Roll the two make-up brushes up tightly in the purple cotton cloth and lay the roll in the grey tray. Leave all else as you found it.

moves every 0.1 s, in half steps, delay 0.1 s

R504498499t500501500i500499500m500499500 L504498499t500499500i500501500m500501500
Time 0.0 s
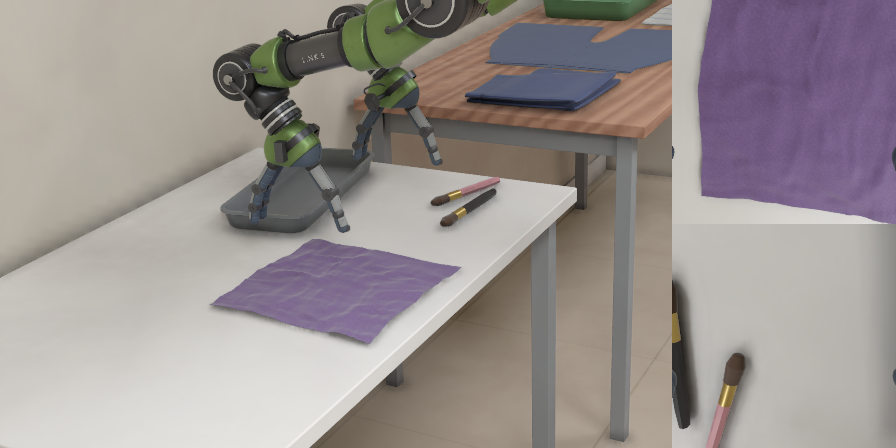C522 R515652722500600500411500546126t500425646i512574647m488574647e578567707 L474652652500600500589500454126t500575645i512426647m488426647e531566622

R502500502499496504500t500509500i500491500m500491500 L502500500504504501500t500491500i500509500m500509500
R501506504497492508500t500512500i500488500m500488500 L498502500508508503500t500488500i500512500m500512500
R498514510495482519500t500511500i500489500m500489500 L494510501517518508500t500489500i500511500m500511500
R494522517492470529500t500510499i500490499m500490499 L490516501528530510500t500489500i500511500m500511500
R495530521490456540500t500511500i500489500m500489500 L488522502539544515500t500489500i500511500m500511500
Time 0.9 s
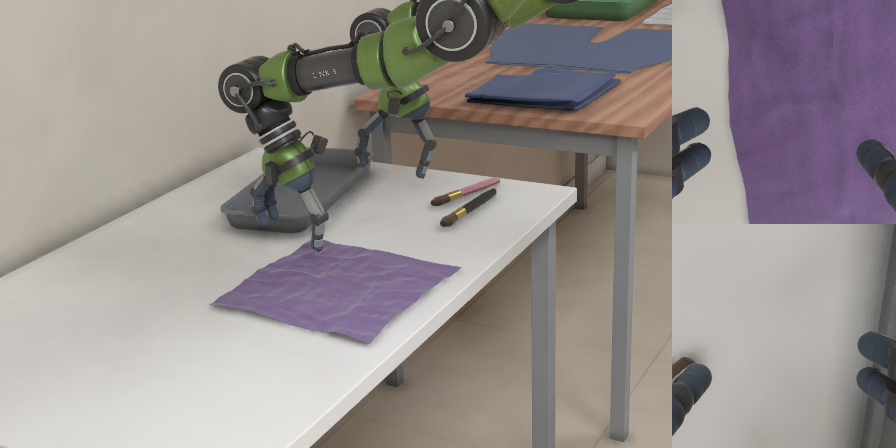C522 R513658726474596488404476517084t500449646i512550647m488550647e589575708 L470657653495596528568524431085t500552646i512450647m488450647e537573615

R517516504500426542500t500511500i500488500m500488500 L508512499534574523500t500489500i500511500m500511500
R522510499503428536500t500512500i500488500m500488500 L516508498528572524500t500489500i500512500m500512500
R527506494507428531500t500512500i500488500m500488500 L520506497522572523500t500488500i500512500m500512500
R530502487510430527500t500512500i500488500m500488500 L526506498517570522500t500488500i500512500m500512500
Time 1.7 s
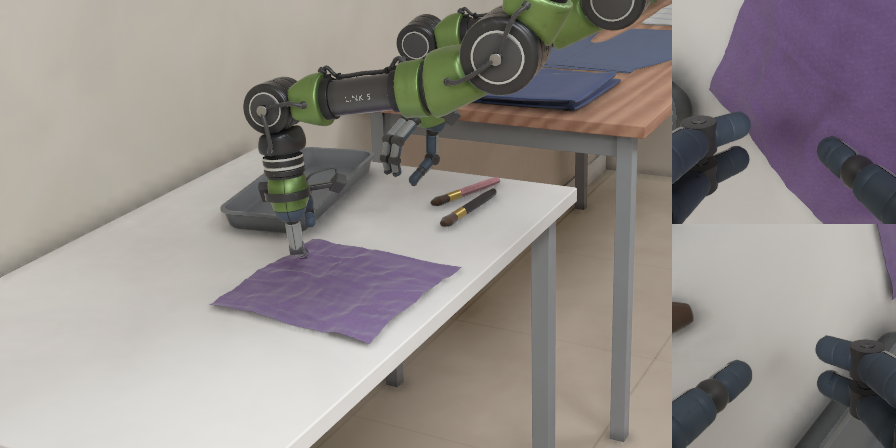C522 R519662725460583462436445447035t500474645i512526646m488526646e608586703 L475660654510583554492555417037t500527645i512473646m488473646e549582607

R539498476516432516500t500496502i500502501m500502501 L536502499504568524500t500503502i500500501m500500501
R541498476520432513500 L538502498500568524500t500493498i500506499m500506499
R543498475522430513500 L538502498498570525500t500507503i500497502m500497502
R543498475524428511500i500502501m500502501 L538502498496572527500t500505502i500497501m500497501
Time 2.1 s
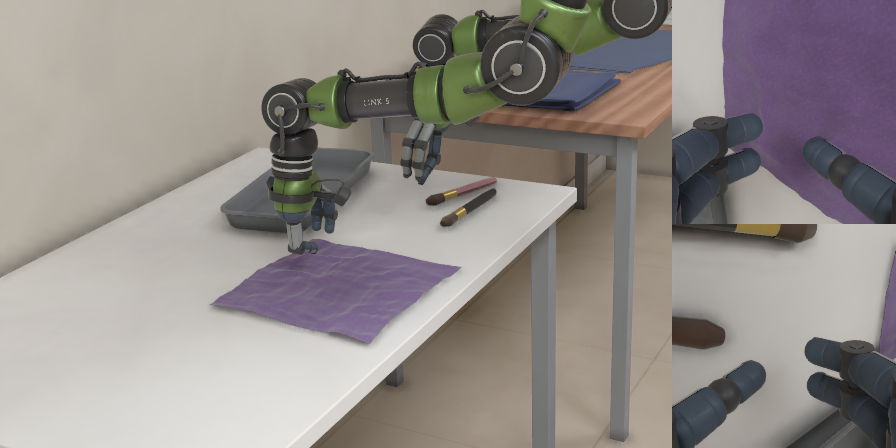C522 R525662721469584456467447422026t500478644i512522646m488522646e615589699 L481661654520584550454553429024t500520644i512479645m488479645e556586605

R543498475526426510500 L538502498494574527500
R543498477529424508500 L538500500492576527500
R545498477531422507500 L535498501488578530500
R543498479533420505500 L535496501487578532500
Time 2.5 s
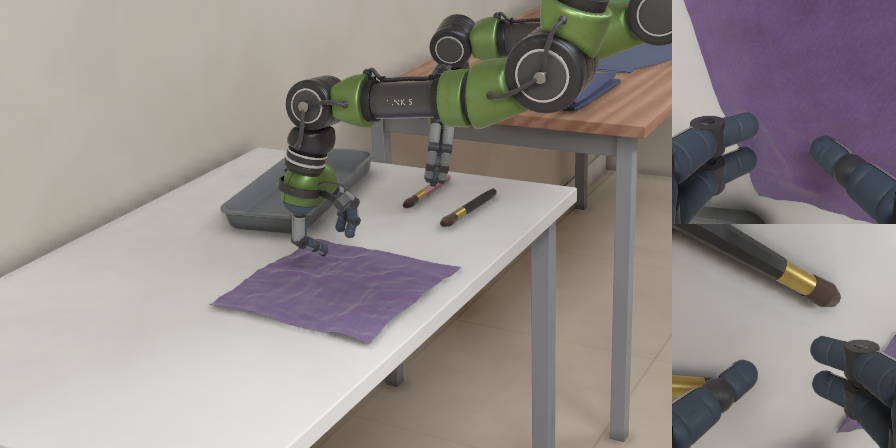C522 R532662717482589458506458409031t500475645i512524647m488524647e623591695 L487662653526589538422542454031t500525646i512476646m488476646e563588604

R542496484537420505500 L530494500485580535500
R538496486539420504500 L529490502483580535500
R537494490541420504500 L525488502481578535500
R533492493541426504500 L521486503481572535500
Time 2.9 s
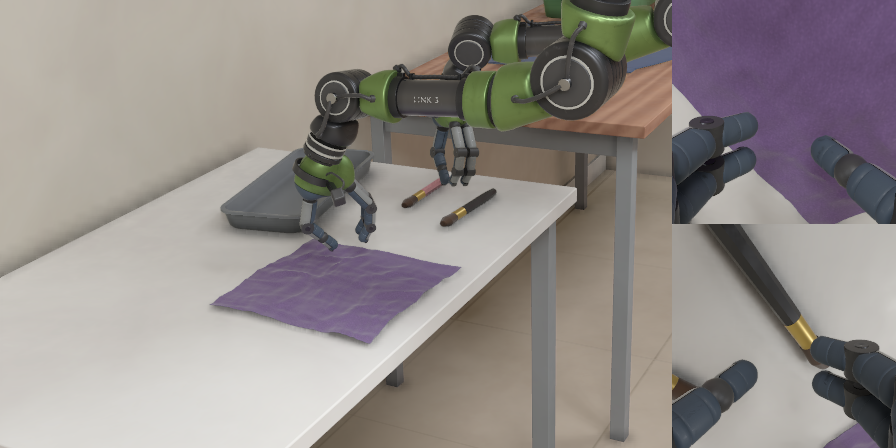C522 R539662714496596472547477415031t500475645i512524647m488524647e632592691 L492661653521596519403523491032t500525646i512476646m488476646e571590602

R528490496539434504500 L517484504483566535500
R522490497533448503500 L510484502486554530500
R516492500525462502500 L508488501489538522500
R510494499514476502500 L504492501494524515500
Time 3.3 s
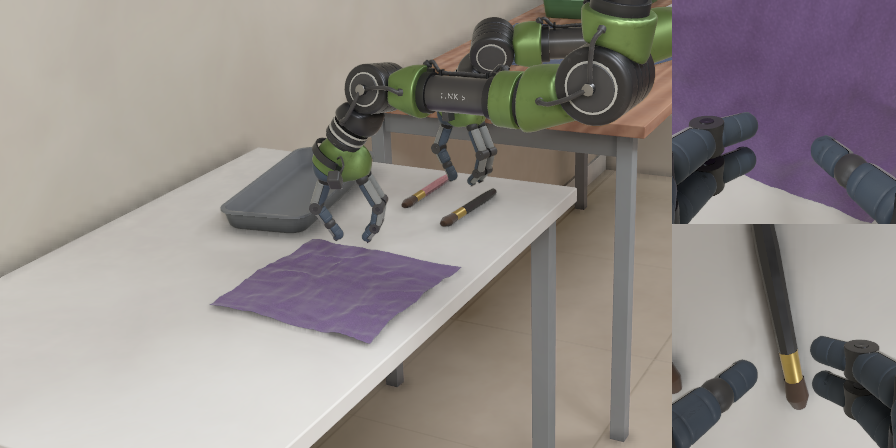C522 R544660714501600493577495436031t500475645i512524647m488524647e641593689 L494659653506600503404505528032t500525646i512476646m488476646e579592598

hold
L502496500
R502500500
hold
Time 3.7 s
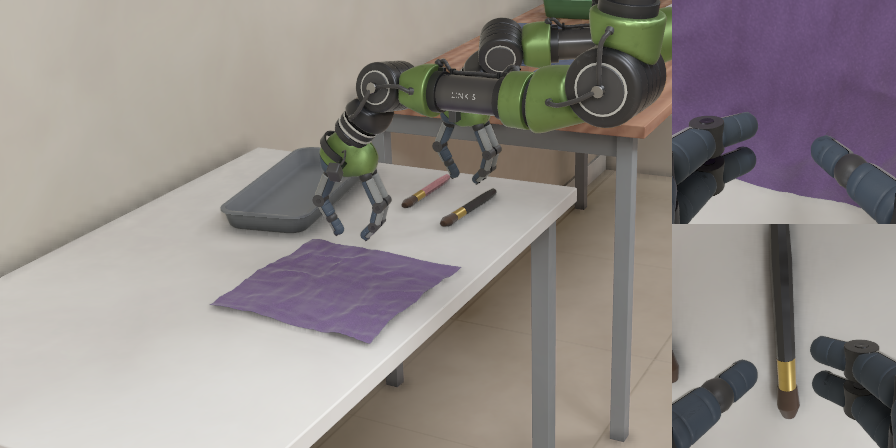C522 R545660714501600500583499445031t500475645i512524647m488524647e643593689 L494658654500600500407500537032t500525646i512476646m488476646e581592597

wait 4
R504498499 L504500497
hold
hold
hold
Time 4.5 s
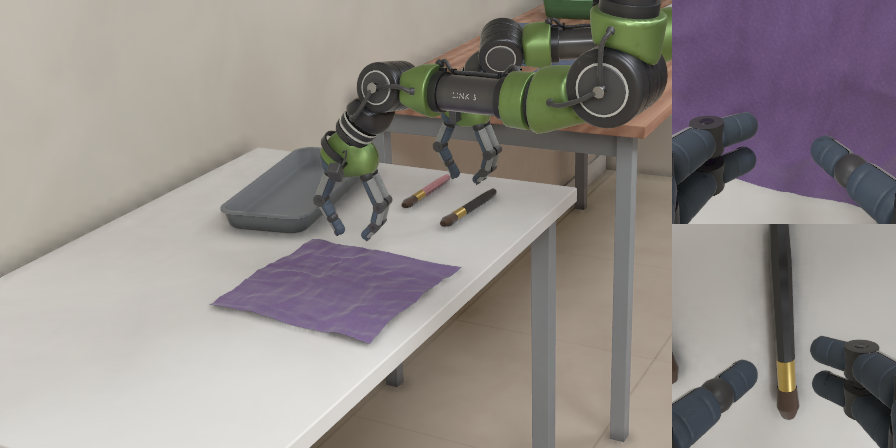C522 R545660714501600500583499445031t500475645i512524647m488524647e644593689 L495658653500600500407500537032t500525646i512476646m488476646e581592597

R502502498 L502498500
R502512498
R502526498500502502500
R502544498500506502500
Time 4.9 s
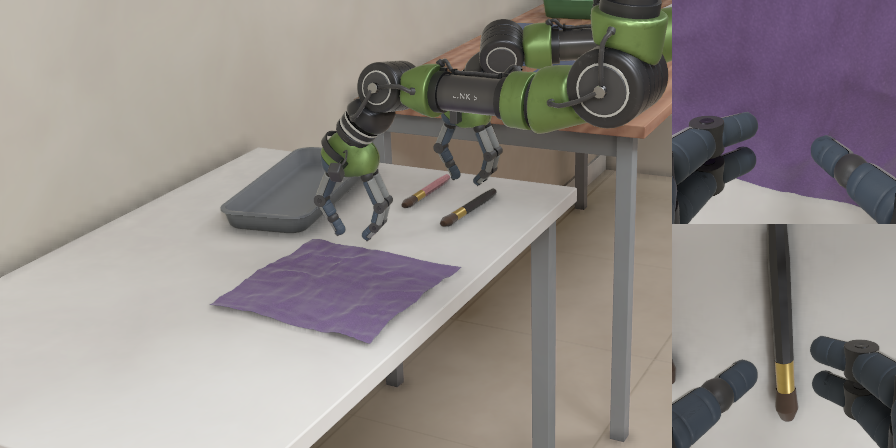C522 R545661714501600500583499445031t500475645i512524647m488524647e644593689 L495658653500600500407500537032t500525646i512476646m488476646e581592597

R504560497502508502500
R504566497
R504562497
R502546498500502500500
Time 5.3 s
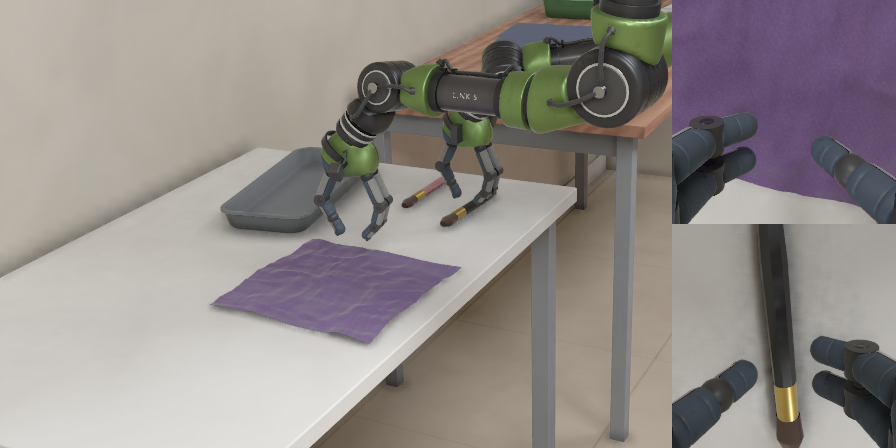C522 R545670714500600500581500442031t500475645i512524647m488524647e642593689 L495658653500600500407500537032t500525646i512476646m488476646e581592597

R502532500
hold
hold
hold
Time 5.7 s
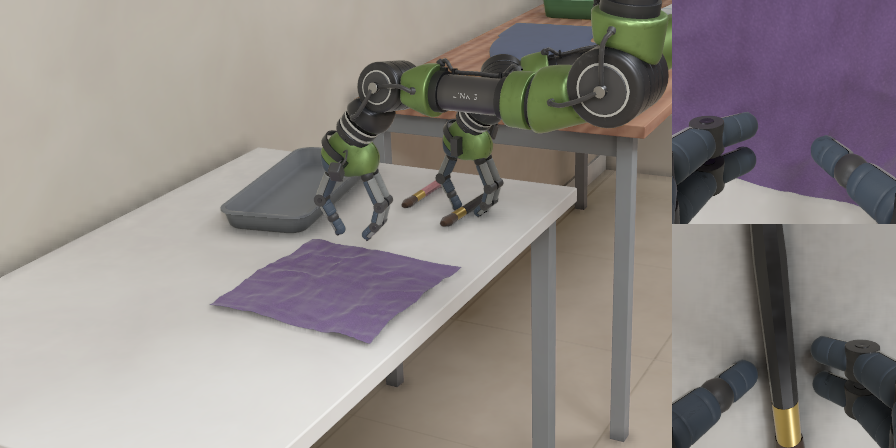C522 R545675714500600500581500441032t500475645i512524646m488524646e641593689 L495658653500600500407500537032t500525646i512476646m488476646e581592597

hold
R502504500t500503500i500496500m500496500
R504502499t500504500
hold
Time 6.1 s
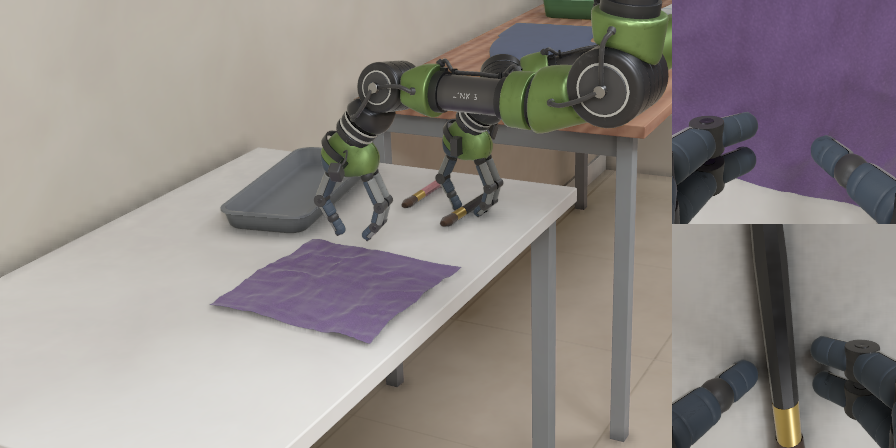C522 R545675714500600500581500441030t500476645i512523646m488523646e640593689 L495658653500600500407500537032t500525646i512476646m488476646e581592597

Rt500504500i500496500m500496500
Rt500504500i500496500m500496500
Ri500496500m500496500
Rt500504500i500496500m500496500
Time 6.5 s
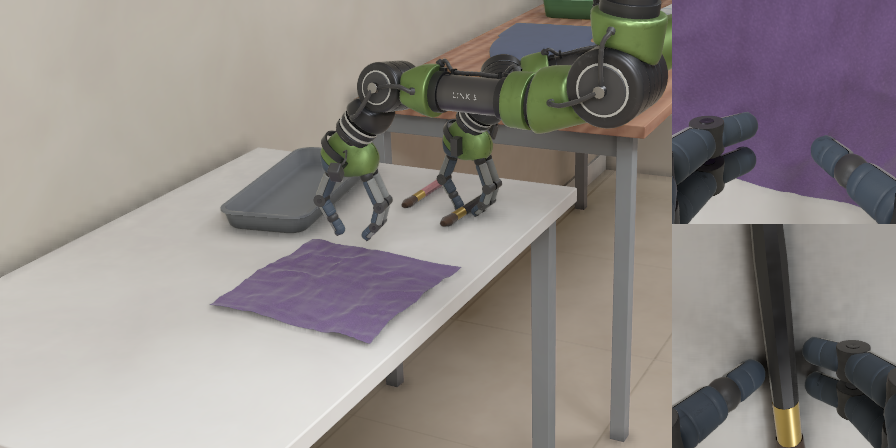C522 R545675714500600500581500441021t500480645i512519646m488519646e641593689 L495658653500600500407500537032t500525646i512476646m488476646e581592597

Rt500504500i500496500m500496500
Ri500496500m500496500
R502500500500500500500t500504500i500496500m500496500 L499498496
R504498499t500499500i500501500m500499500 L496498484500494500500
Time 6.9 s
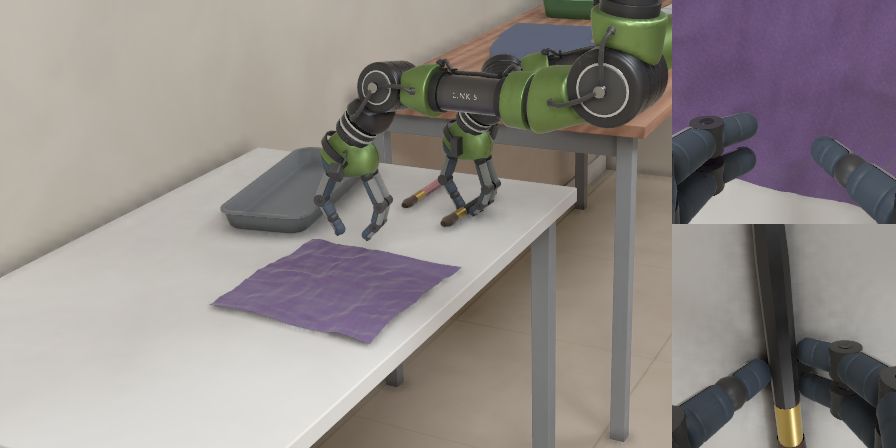C522 R545675714500600500581500441015t500483645i512515646m488515646e641593689 L495658653500600500407500537032t500525646i512476646m488476646e581592597

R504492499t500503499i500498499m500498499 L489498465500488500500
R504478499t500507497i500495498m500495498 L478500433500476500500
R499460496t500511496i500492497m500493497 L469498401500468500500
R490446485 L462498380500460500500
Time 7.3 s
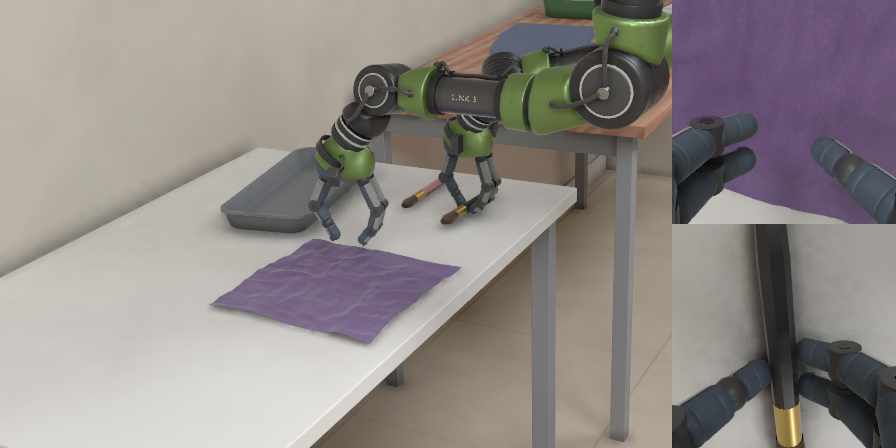C522 R546673714500600500581500441013t500484645i512515646m488515646e641593689 L492658647500600500404500530032t500525646i512476646m488476646e582592596

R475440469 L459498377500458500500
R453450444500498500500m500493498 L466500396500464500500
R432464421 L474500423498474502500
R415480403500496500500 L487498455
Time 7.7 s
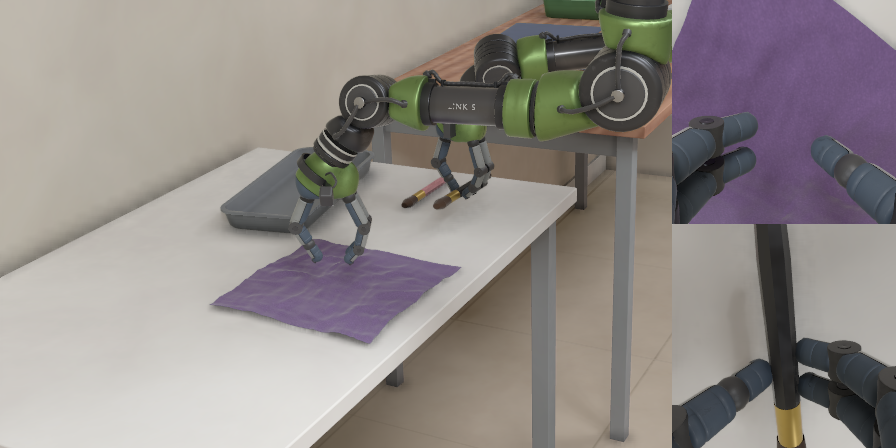C522 R541664708500600500581501442012t500485645i512515646m488514646e641593689 L486658628501600501400501508032t500525646i512476646m488476646e583592594

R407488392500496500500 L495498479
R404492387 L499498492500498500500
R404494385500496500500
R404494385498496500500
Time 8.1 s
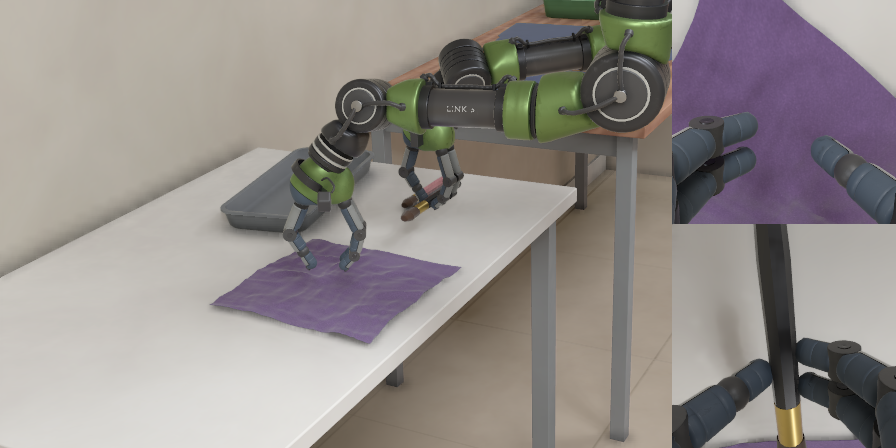C522 R525663691500600501582500443012t500485644i512515646m488514646e627592688 L485658624500600500400500504032t500525646i512476646m488476646e583593593

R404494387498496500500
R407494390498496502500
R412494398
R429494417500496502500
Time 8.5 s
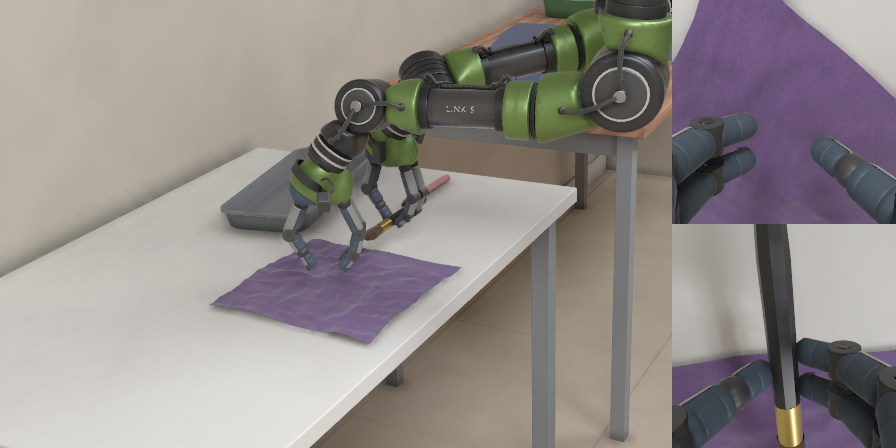C522 R509662673500600501583500445012t500485644i512515646m488514646e608587682 L485658624500600500400500504032t500525646i512476646m488476646e583593594

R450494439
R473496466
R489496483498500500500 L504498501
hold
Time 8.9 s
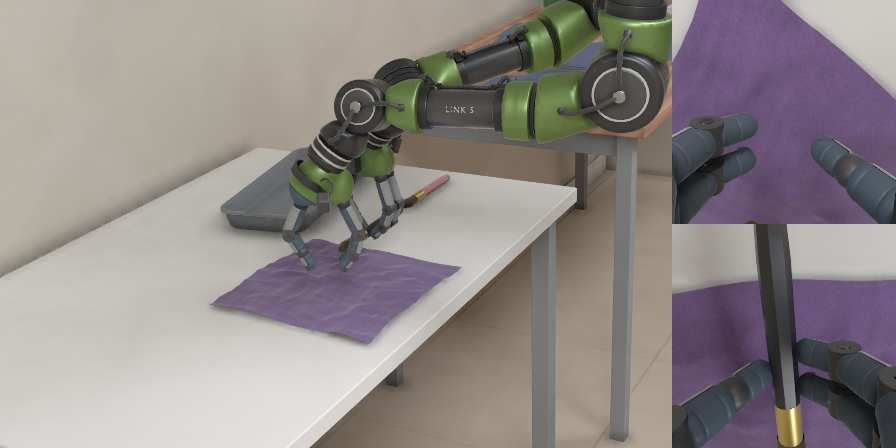C522 R501662663500600501584501446012t500485644i512515646m488514646e596581676 L485658624500600500400500504032t500525646i512476646m488476646e583593594

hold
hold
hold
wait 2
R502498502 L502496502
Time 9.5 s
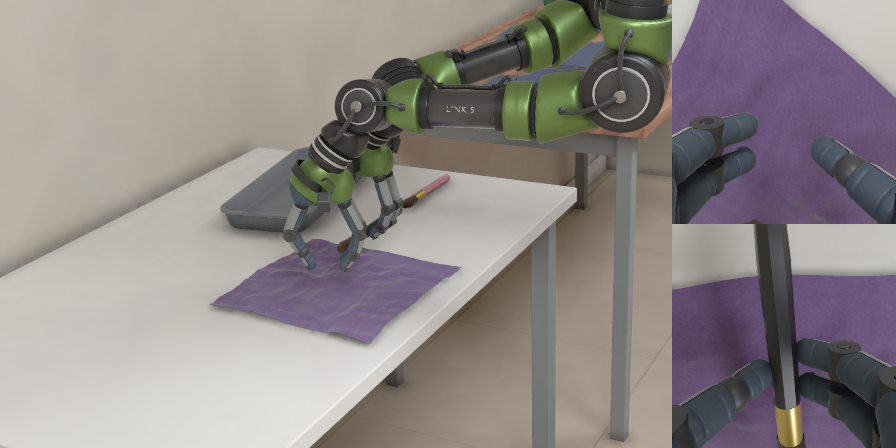C522 R501662663500600500584500446012t500485644i512515646m488514646e595580676 L485658624500600500400500504032t500525646i512476646m488476646e583593594

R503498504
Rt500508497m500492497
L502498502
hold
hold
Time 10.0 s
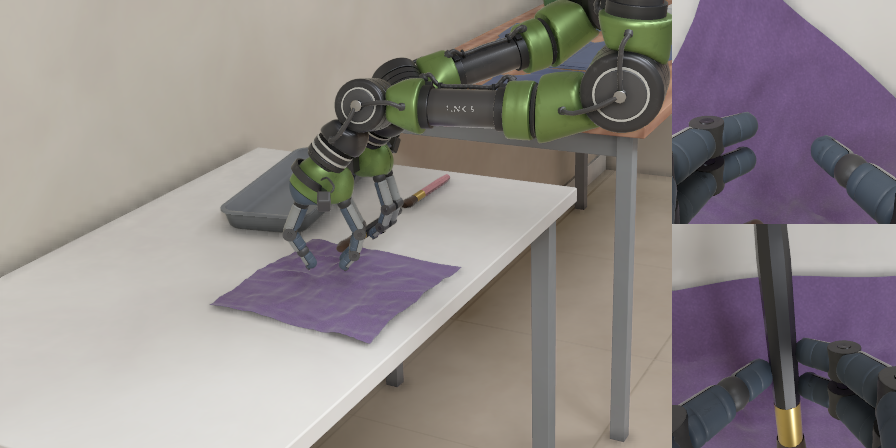C522 R501662663500600500584500446012t500485645i512515646m488514646e595580676 L485658624500600500400500504032t500525646i512476646m488476646e583593594

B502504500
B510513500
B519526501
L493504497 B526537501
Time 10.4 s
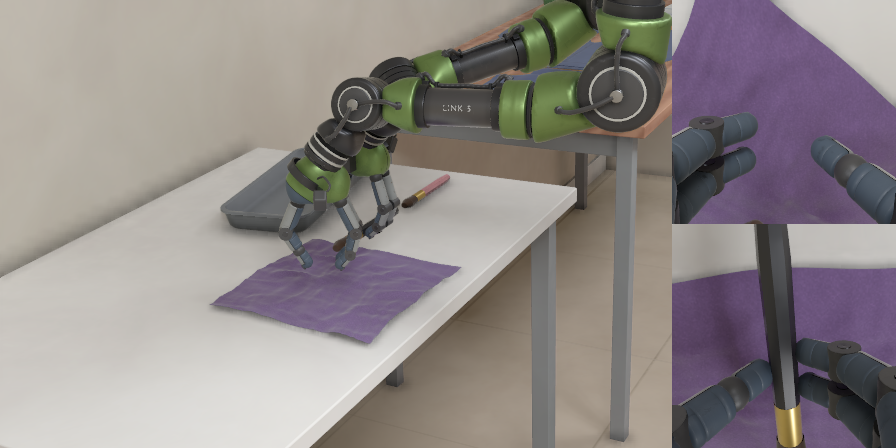C522 R498661662499600500584501446012t500485645i512515646m488514646e593580675 L482657623500600500400500504032t500525646i512476646m488476646e581593592

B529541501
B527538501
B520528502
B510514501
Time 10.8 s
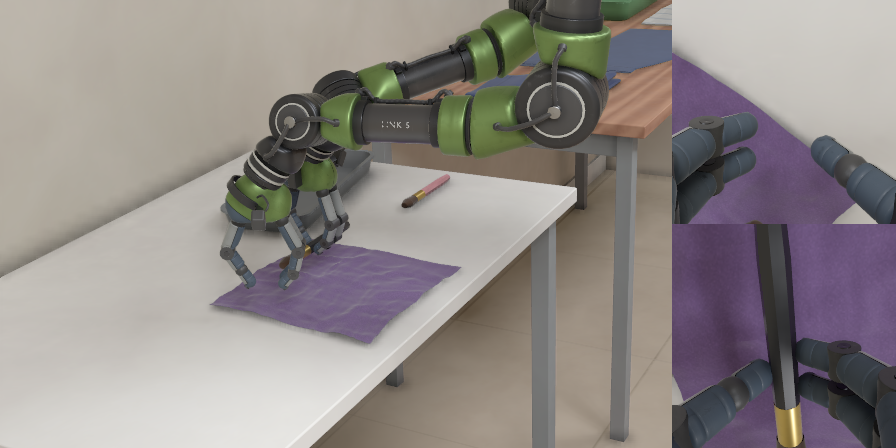C522 R477662651501600500584500446012t500485645i512515646m488514646e574580666 L461659612501600501400501504032t500525646i512476646m488476646e563592583

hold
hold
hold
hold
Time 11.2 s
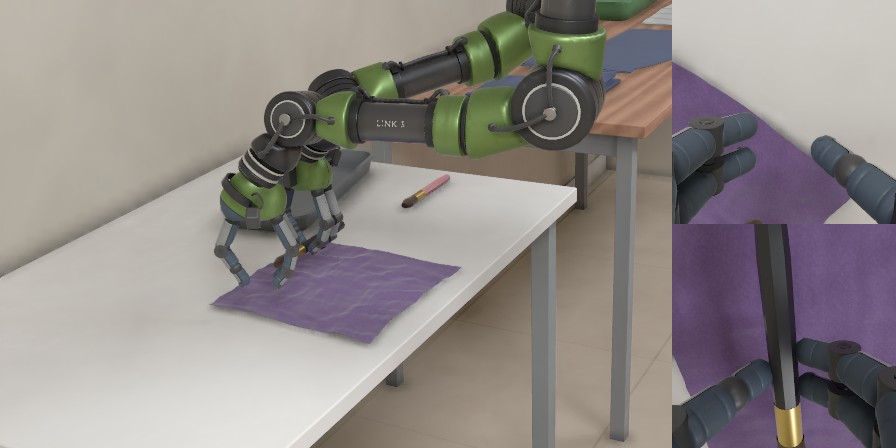C522 R478661651499600500584501446012t500485645i512515646m488514646e572581664 L462657612500600500400500504032t500525646i512476646m488476646e560593581

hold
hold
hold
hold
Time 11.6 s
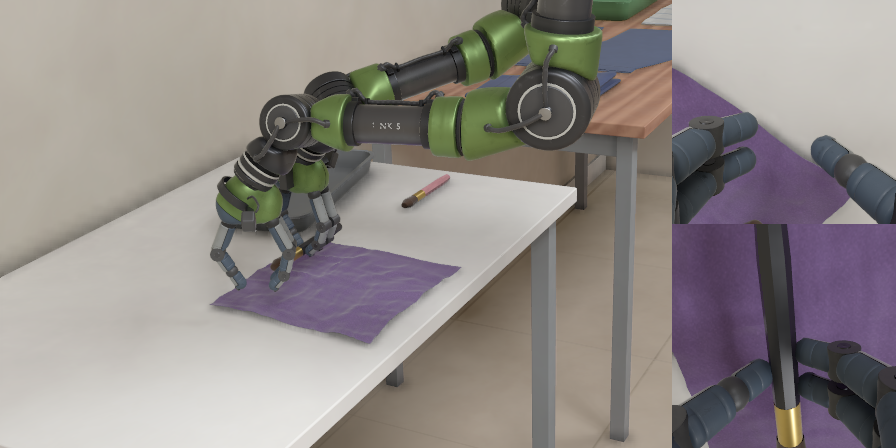C522 R476662650500600500584500446012t500485645i512515646m488514646e571580664 L460658611501600500400501504032t500525646i512476646m488476646e559592581

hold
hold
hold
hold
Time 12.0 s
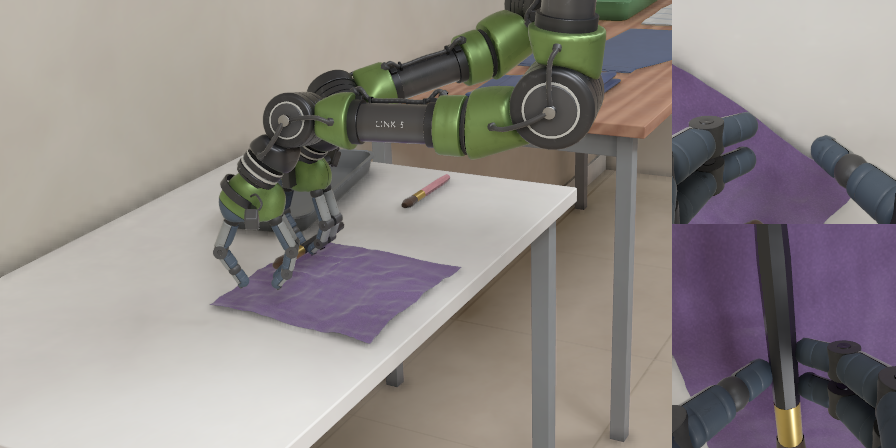C522 R477661650500600500584500446012t500485645i512515646m488514646e571580664 L461658611500600500400500504032t500525646i512476646m488476646e559593581

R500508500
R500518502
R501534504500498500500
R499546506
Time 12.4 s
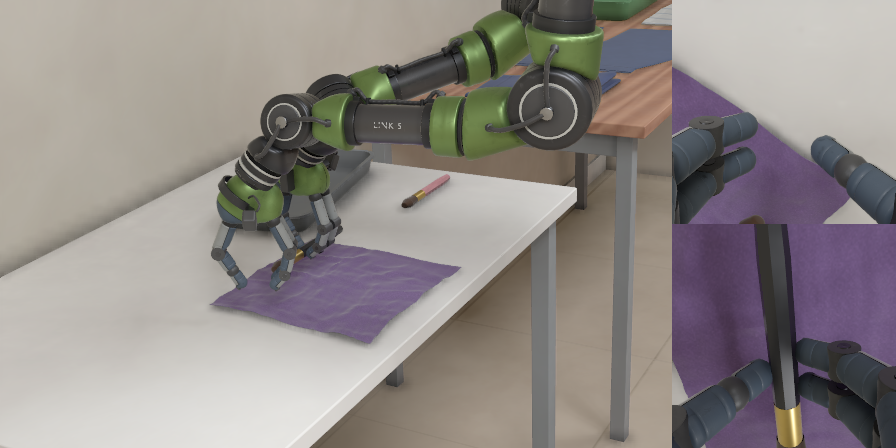C522 R476664650500600500584500446012t500485645i512515646m488514646e570580664 L461658611500600500400500504032t500525646i512476646m488476646e559593581

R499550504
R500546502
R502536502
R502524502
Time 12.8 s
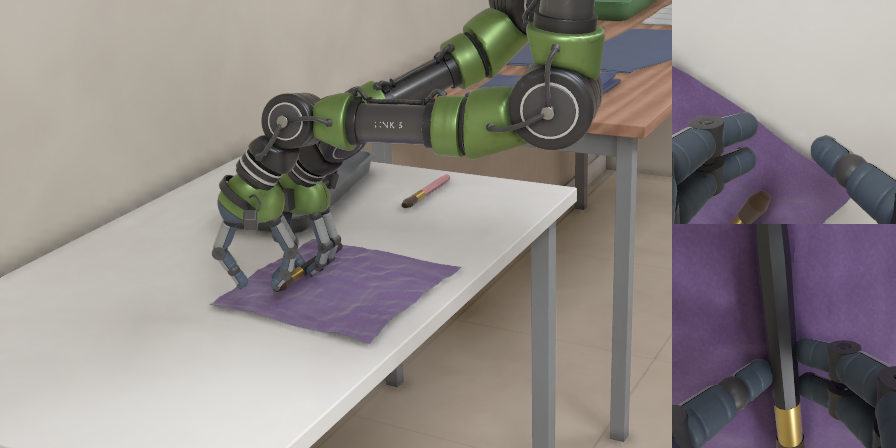C522 R476672651500600500585500447012t500485645i512515646m488514646e565577662 L461658611500600500400500504032t500525646i512476646m488476646e559593581

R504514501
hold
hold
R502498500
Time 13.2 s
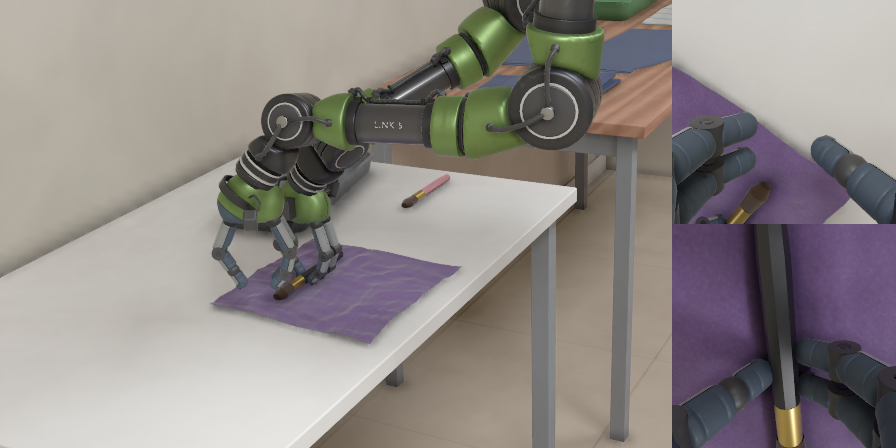C522 R476674651500600500585500447012t500485645i512515646m488514646e563575662 L461658611500600500400500504032t500525646i512476646m488476646e559593581

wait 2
R502496502t500504499i500496499m500496498
R502494502t500501500i500499500m500499500
R502486502t500498500i500502500m500502500
R504476501t500497500i500503500m500503500
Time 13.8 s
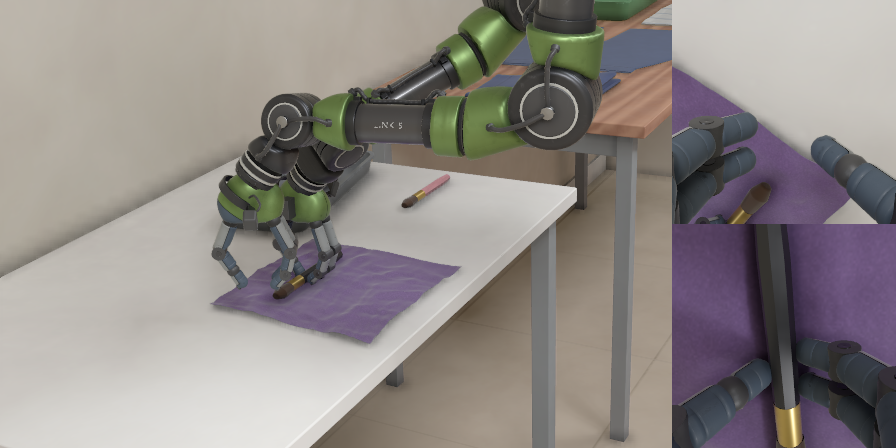C522 R476674651500600500585500447013t500484645i512515646m488515646e563575662 L461658611500600500400500504032t500525646i512476646m488476646e559593581

R507460507t500496500i500504500m500504500
R513450518t500493500i500507500m500507500
R529452544500504500500
R545462572500506500500t500495500m500505500
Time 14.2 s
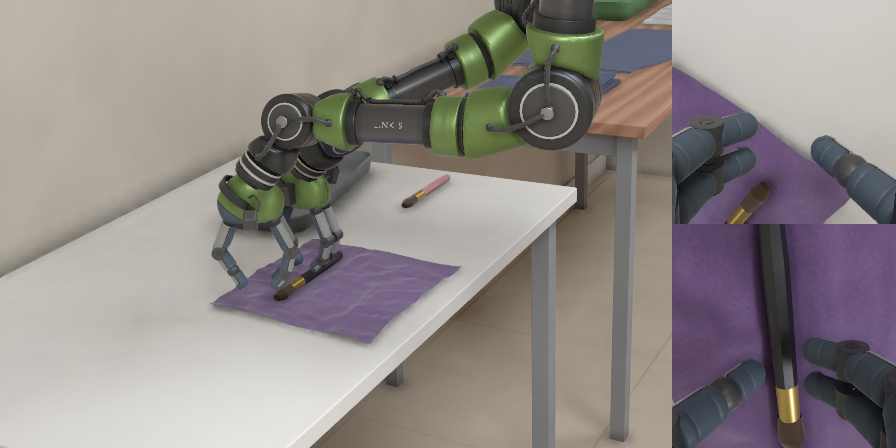C522 R477668652500600500585500447024t500479645i512520646m488520646e568578663 L461658611500600500400500504032t500525646i512476646m488476646e559593581

R563476600500510500500
R572486619500512500500i500501500
R578492628500512500500
R580494632500512500500
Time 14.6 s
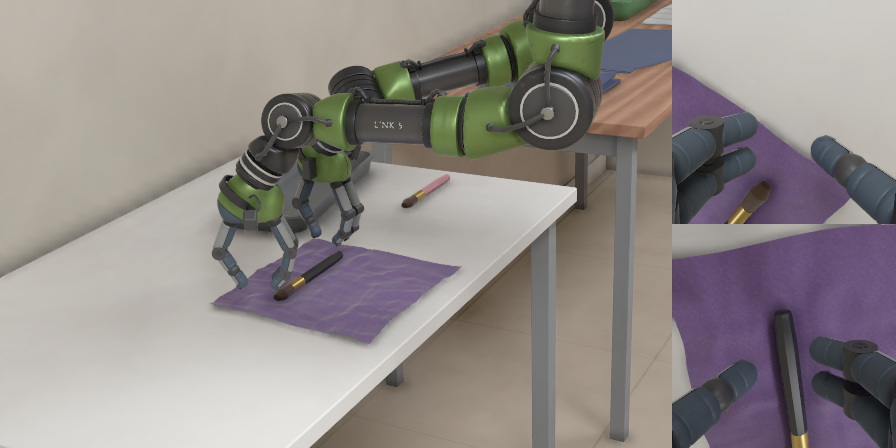C522 R486664668500600500582500442031t500475645i512523646m488524646e581586671 L461658611500600500400500504032t500525646i512476646m488476646e559593581

R580494632500512500500
R580494634500512500500
R580496632500514500500
R580496632502514500500
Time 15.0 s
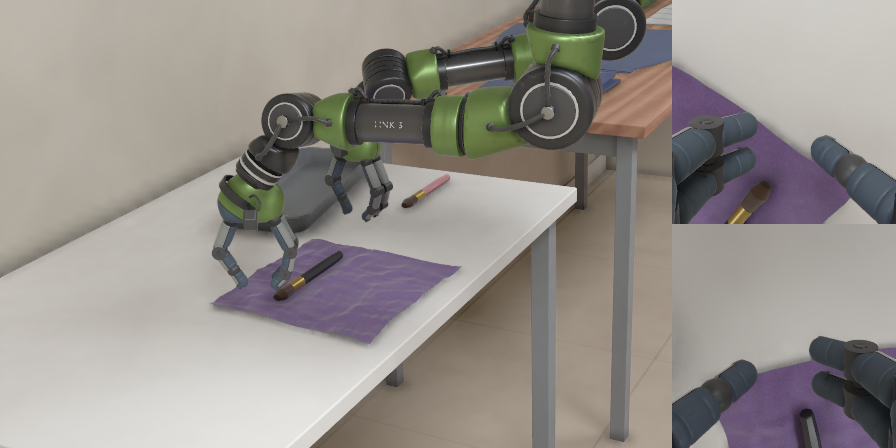C522 R499663690500600499578500437031t500475645i512523646m488524646e596591677 L461658611500600500400500504032t500525646i512476646m488476646e559593581

R580496632502514500500
R580496632502512500500
R580496632502512500500
R580496632502512500500
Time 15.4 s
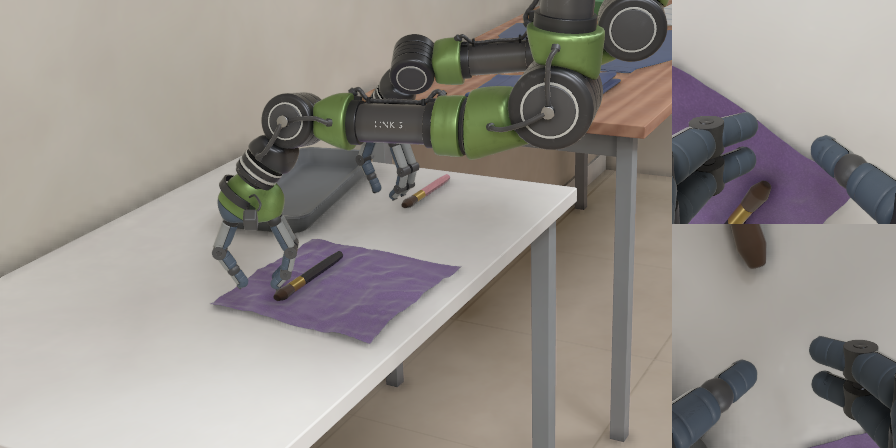C522 R511663712500600499573500431031t500475645i512523646m488524646e606592679 L461658611500600500400500504032t500525646i512476646m488476646e559593581

R578494628502512500500
R574494620502512500500
R561496596502510500500
R545498570
